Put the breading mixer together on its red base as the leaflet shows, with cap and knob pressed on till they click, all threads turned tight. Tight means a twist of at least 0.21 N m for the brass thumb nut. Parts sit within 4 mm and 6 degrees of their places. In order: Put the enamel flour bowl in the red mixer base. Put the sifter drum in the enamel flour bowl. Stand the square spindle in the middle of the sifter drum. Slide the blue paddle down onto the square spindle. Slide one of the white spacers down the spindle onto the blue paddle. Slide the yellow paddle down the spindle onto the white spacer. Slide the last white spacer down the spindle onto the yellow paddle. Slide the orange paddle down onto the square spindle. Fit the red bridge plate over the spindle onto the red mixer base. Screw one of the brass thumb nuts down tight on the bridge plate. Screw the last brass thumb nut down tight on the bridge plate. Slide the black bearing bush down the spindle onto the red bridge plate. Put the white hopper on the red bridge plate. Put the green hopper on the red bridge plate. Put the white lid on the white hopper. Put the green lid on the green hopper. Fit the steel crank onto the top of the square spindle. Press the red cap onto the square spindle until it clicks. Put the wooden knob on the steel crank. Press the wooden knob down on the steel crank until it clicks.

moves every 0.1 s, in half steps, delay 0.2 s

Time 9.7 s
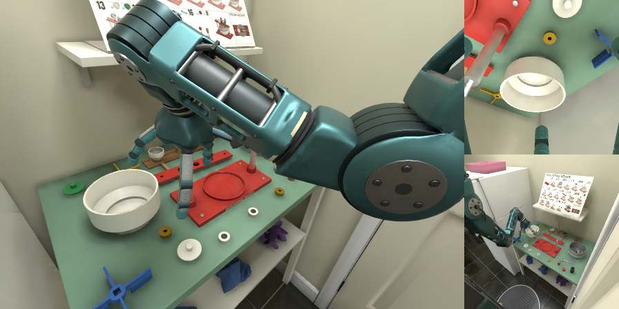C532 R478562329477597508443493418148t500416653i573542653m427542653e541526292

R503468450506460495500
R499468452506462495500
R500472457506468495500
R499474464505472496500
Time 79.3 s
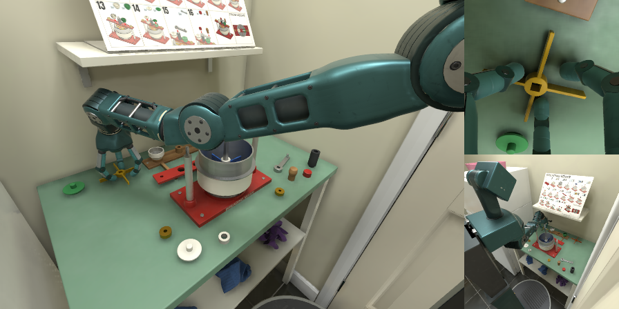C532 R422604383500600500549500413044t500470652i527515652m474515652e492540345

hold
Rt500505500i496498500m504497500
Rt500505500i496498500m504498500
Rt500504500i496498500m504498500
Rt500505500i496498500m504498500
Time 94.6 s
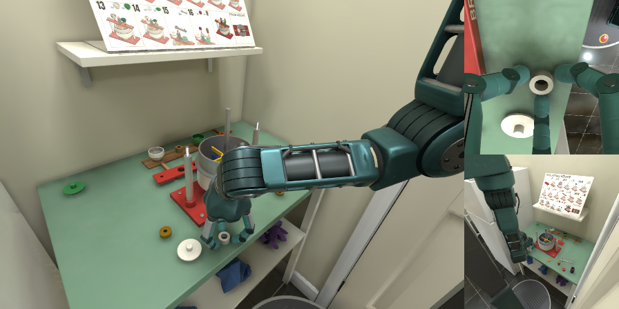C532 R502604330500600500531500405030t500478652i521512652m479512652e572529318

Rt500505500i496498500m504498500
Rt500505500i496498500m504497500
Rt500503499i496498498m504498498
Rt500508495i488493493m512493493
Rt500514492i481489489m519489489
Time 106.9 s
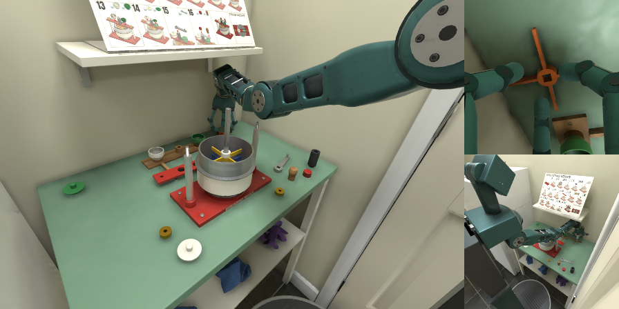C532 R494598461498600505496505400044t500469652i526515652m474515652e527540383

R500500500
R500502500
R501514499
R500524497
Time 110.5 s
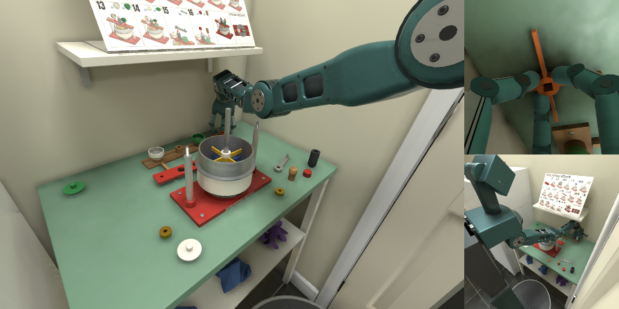C532 R494601460498600505496505400018t500489651i519511652m484509652e528540383

R579488512496500504500
R592494502496500507500
R589498480497500506500
R578500451497500503500i479489488m520490489
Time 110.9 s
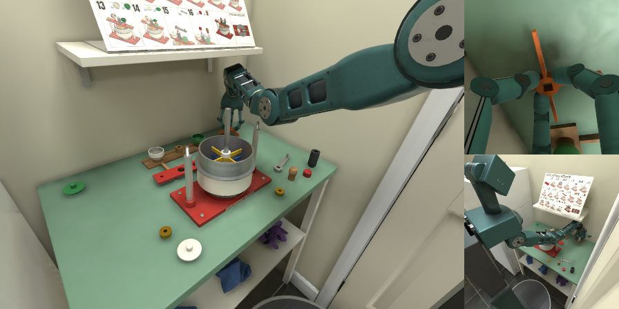C532 R507597462496600503496503400018t500489651i519511652m484509652e537547382

R564502426499500501500m520490489
R552502410m520490489
R543504401501500501500m520490489
R533504406i479489488m520490489
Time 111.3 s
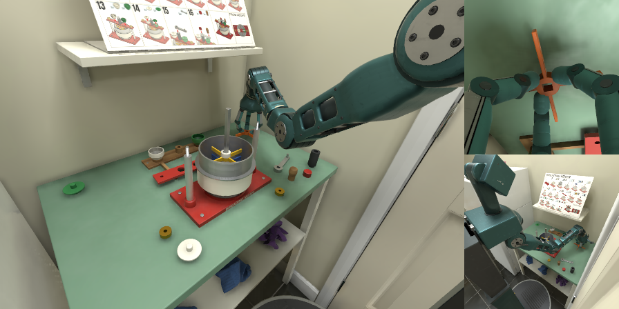C532 R524597448493600502496502400018t500489651i519511652m484509652e547563371

R529506413500502500500i479489488m520490489
R522504428i479489488m520490489
R516504442500500500500i479489488m520491489
R510502462t500512493i479489488m520491489
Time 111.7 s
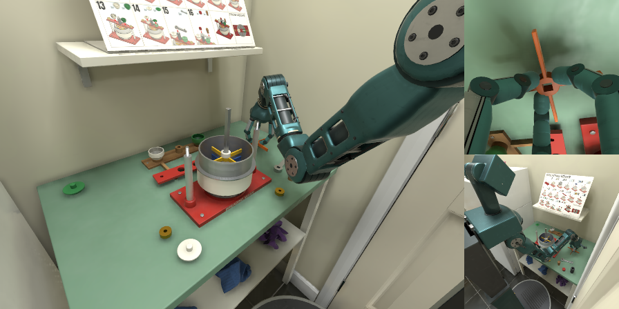C532 R530598432492600504496504400018t500489651i519511652m484509652e552574356

R504502482i479489488m520491489
Ri479489488m520491489
Ri479489488m520491489
Ri479489488m521491489
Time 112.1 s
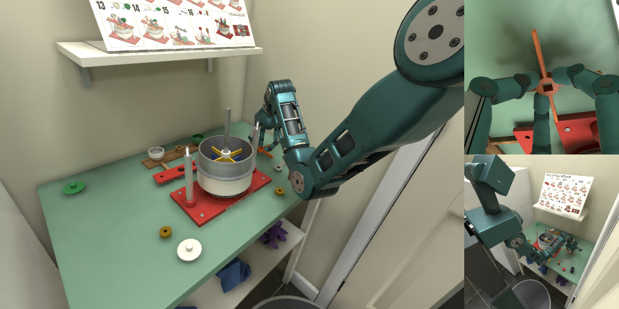C532 R532598425492600504496504400018t500489651i518511652m484510652e553576352

Rt500512494i479489488m521491489
Ri479489488m521491489
R500494500i479489488m521491489
R500484500i479489488m521491489e500486500
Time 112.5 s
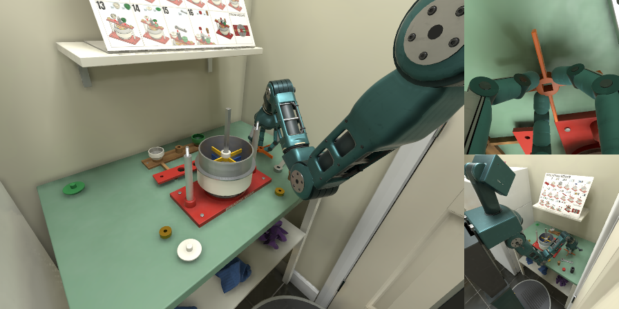C532 R532598425492600504496504400018t500489651i518511652m484509652e553576352

R500474500i479489488m521491489e501472499
R500464500i479489488m521492489e500462497
R500456500i479489488m521492489e500458500
R500446500i478489488m521492489e499454504
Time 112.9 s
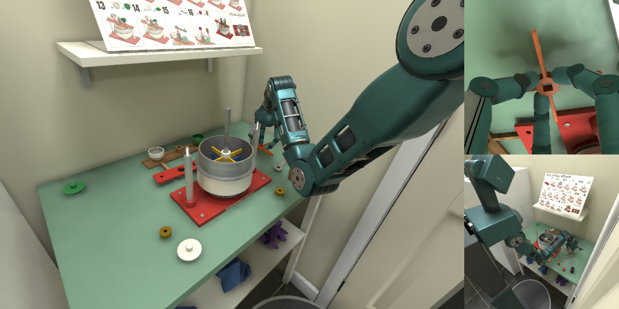C532 R532594425492600504496504400018t500488651i518511652m484509652e553571352

R500448500i478489488m521492489e499454504
R500452500i478489488m521492489e499456501
R500456500i478489488m521492489e500456500
R500456500i478489488m521492489e500456500
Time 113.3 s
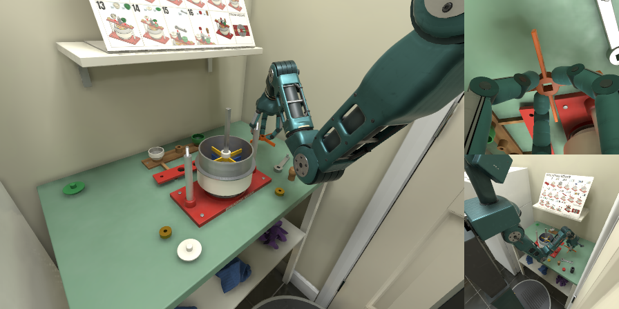C532 R531583425492600504496504400018t500488651i518511652m484509652e553562353

R500460500i478489488m521492489e501458499
R500458500i478489488m521492489e500458500
R501460499i478489488m521492489e501458499
R500456500i478489488m521492489e500456500
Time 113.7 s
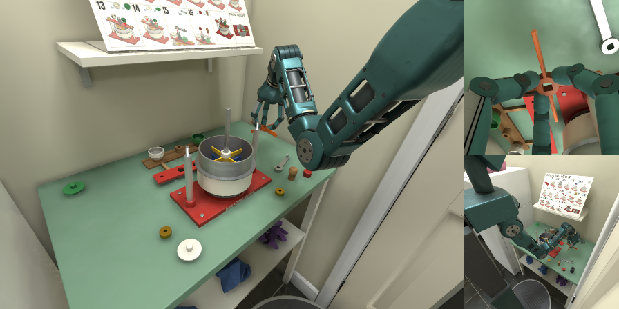C532 R531574425492600504496504400018t500488651i518511652m484509652e553553353

R500456500i478489488m521492489e500456500
R500454500i478489488m521492489e500456500
R500456500t501512494i478489488m521492489e500456500
R500456500t501512494i478489488m521493489e500456500
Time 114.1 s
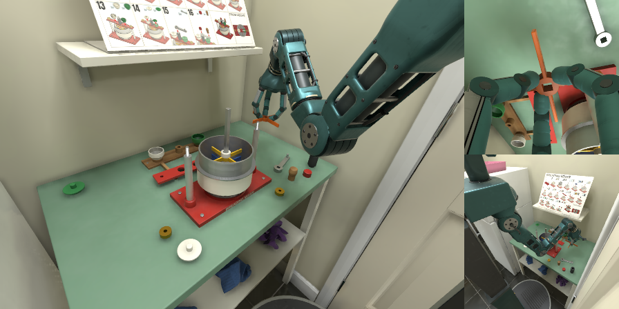C532 R532565425492600504496504400018t500488651i518511652m484509652e553543353

R500458500t501512494i478489488m521493489e500458500
R500458500t501512494i478489488m521493489e500458500
R500458500t501512494i478489488m521493489e500458500
R500458500t501512494i478489488m521493489e500458500
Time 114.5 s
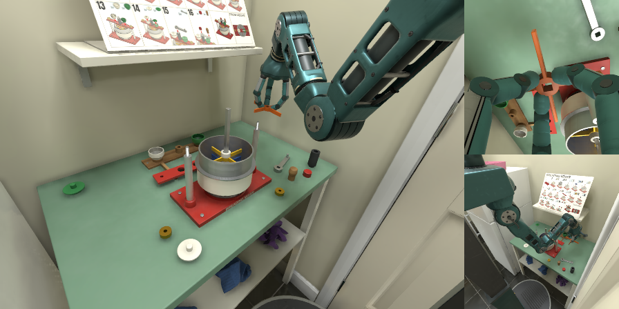C532 R532556425492600504496504400018t500488651i518511652m484510652e553534353

R500458500t501512494i478489487m521493489e500458500
R500460500t501512494i478489487m521493489e500458497
R500468500t501512494i478489487m522493489e501460493
R500478500t501512494i478489488m522493489e501470493
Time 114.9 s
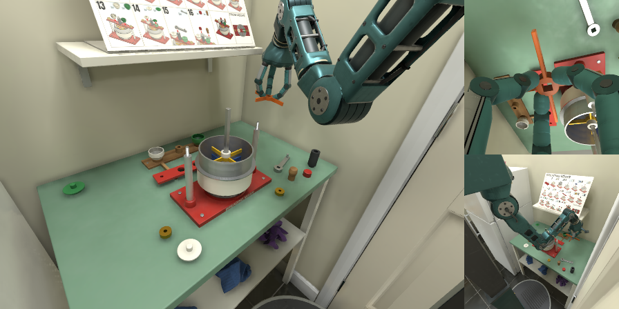C532 R532547425492600504496504400018t500488651i518511652m484510652e553525353

Rt501512494i478489488m522493489e501484496
R500496500t501512494i478489488m522493489
Rt501512494i478489488m522493489
Rt501512494i478489488m522493489
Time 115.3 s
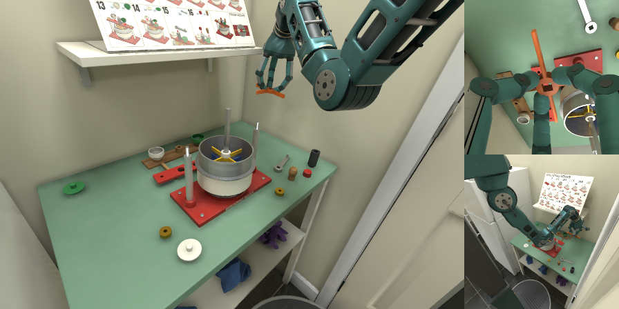C532 R532544425492600504496504400018t500488651i518511652m484510652e553521352

Rt501512494i478489488m522493489
Rt501512494i478489488m522493489
R493494484t501512494i478489488m522493489
R482490464t501512494i478489488m522493489
R468484442500500497500t501512494i478489488m522493489
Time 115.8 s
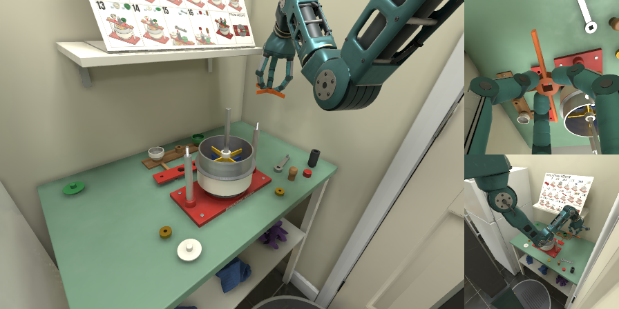C532 R531543424492600504496504400018t500488651i518511652m484510652e553521351

R457480425t501512494i478489488m522493489
R451478413500500497500t501512494i478489488m522493489
R448478410t501512494i478489488m522494489
R446482410499500499500t501512494i478489488m522494489
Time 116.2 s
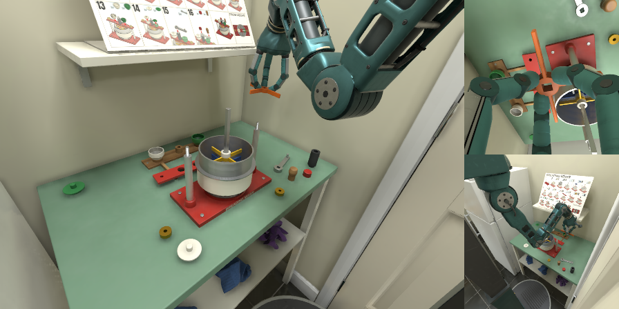C532 R522539407494600505496505400018t500488651i518511652m484510652e550524344

R444486412499500496500t501512494i478489488m522494489
R441490415499498496500t501512494i478489488m522494489
R441494417499498496500t501512494i478489488m522494489
R448496427t501512494i478489488m522494489
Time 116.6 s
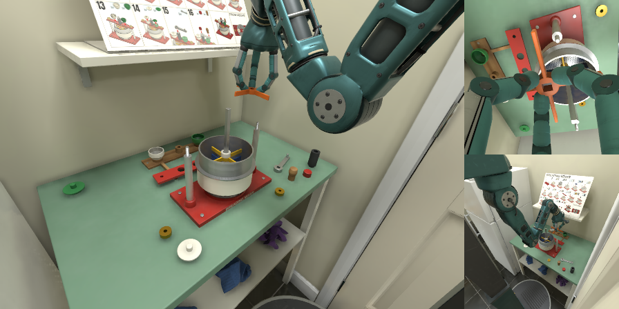C532 R510536389496600505497505400018t500488651i518511652m484510652e546525336

R457496439t501512494i478489487m522494489
R465498453499498499500t501512494i478489487m522494489
R475498466t501511494i478489487m522494489
R485498481499500499500t501511494i478489487m522494489
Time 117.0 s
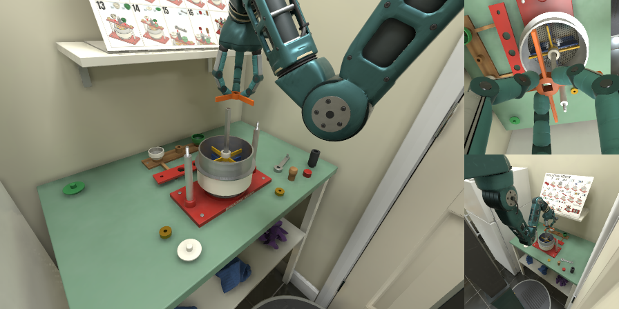C532 R502535378497600505497505400018t500488651i518511652m484510652e542525332

Rt501511494i478489487m522494489
R499500499t501511494i478489487m522494489
Rt501511494i478489487m522494489
Rt501511494i478489487m522494489
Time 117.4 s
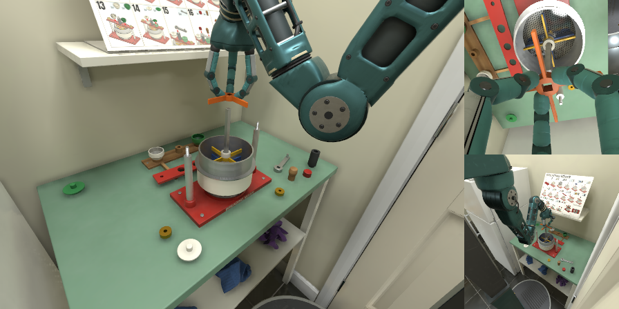C532 R500535375498600505497505400018t500488651i518511652m484510652e541525331

R500510500499498501500t501511494i478489487m522494489
R500526500496494501500t501511494i478489487m522494489
R500530500496494501500t501511494i478489487m522494489
R500524500t501511494i478489487m522494489
R500524500t501511494i478489487m522494489
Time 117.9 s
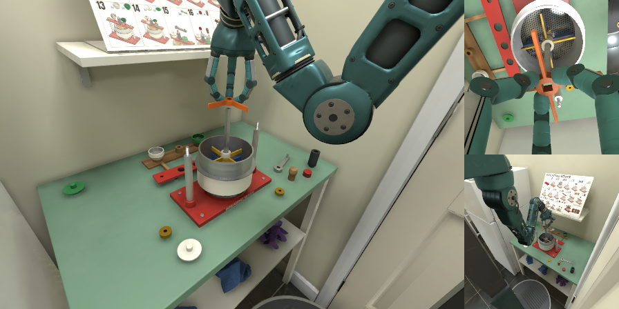C532 R500539375497600503500503400018t500488651i518511652m484510652e544526330

R500526500t501511494i478489487m522494489
R500544500t501511494i478489487m522494489
R500564500t501511494i478489487m522494489
R500576500t501511494i478489487m522494489
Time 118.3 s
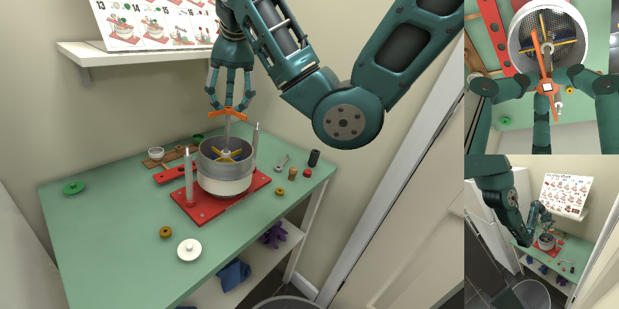C532 R500548375497600502500502400018t500488651i518510652m484510652e547527328

R500576500t501511494i478489487m522494489
R500566500t501511494i478489487m522494489
R500554500t501511494i478489487m522494489
R500532500t501511494i478489487m522494489
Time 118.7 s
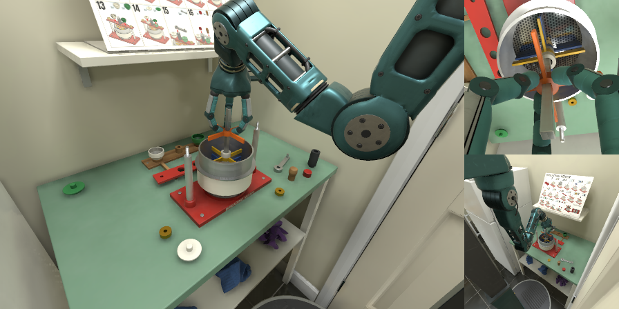C532 R500561375497600502500502400018t500488651i518510652m483510652e554528324

Rt501511494i478489487m522494489
Rt501511494i478489487m522494489
Rt501511494i478489487m522494489
Rt501510495i480490489m519493491
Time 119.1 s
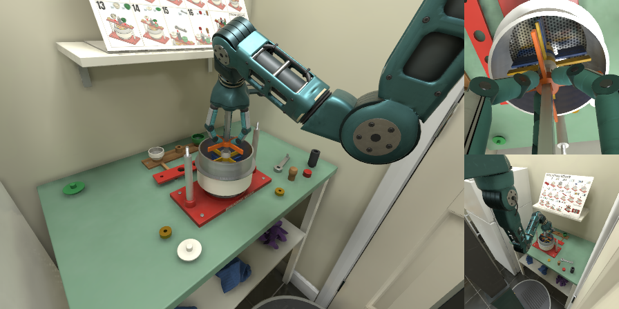C532 R500565375497600502500502400018t500488651i518510652m483510652e555529323

Rt500504498i491495496m509498496
R500500500t500499500i500500501m500500501
Rt500499500i501500500m499500500
Rt500499500i501501500m499501500
R500480500t500498500i501501499m499501499
R500454500t500496499i503502499m497502499
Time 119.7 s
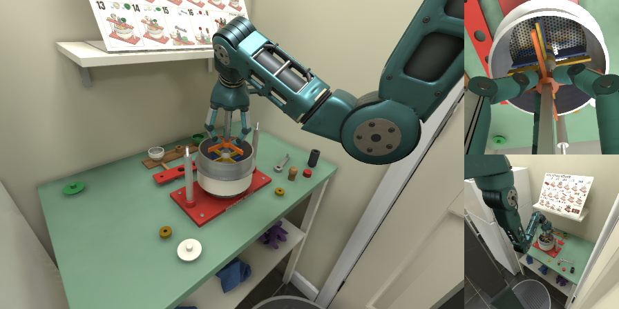C532 R500565375497600502500502400022t500486652i520512653m482511653e555529323

R500426500t500487501i508504500m493504500
R500406500i507504500
R500404500t500491501i503502501m497502501
R497416500i499500500
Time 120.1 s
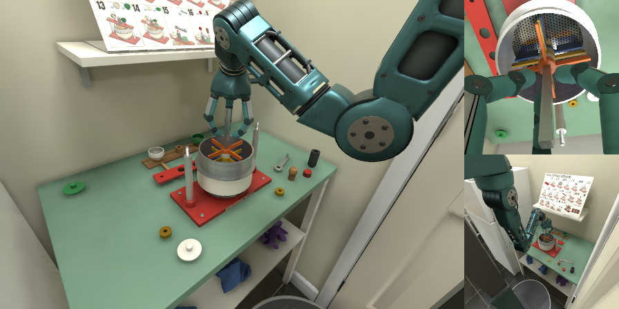C532 R500554375497600503500503400035t500478652i525514652m477513652e550528326

R489438497500500497500i497498500
R476456493503500497500i498499500
R451484487506502497500
R422512481511502497500
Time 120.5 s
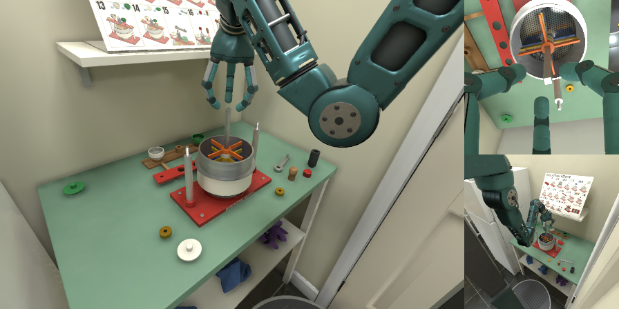C532 R499538375497600503500503400040t500472653i525515652m475514653e541525331

R411532481513502496500
R414540484513502499500
R428538489510502502500
R445532492507502501500
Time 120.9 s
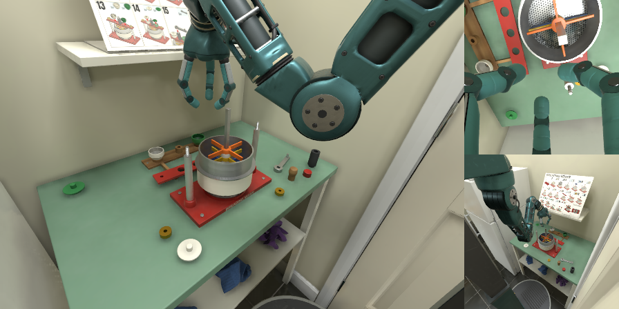C532 R484541372500599511499511401040t500472653i525514652m475514653e533523328

R468518495504502501500
hold
hold
hold
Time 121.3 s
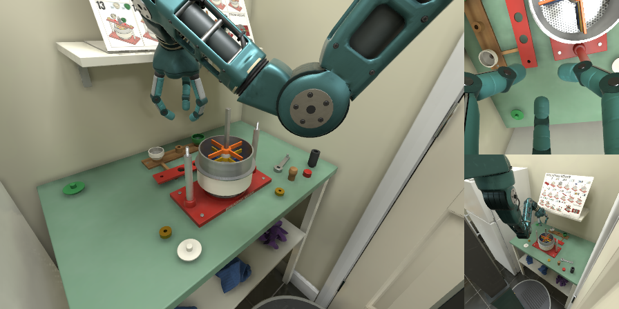C532 R473547370500599516497516401040t500472653i525514652m475514653e530522327

R500500500
R500508500e500508500
R500522500e500522500
R500538500e500536500
